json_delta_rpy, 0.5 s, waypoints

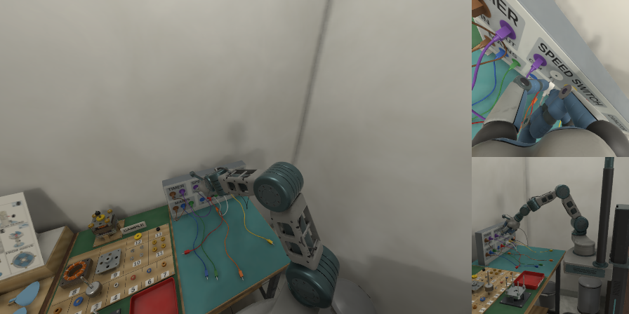R 672 2 190, 70 1 -71, 1 -100 0, 7, tips 0 -17 158, -23 0 94, 0 9 157, 17 0 122. Base. Camera 22 126 762, 79 -35 -51, -41 -91 0

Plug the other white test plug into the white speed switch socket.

{"arm": {"position": {"x": 9.2, "y": -0.1, "z": 0.0}, "rotation": {"roll": 0.0, "pitch": -0.1, "yaw": 0.5}, "grip": 0.00, "thumb": {"thumb_x": 0.0, "thumb_y": 9.2, "thumb_z": -4.3}, "index": {"index_x": -0.9, "index_y": 0.0, "index_z": 4.7}, "middle": {"middle_x": 0.0, "middle_y": -15.0, "middle_z": -8.9}, "ring": {"ring_x": 7.0, "ring_y": 0.0, "ring_z": -13.8}}, "base": {"forward": 0.1, "left": 0.0, "turn_left": 0.0}}
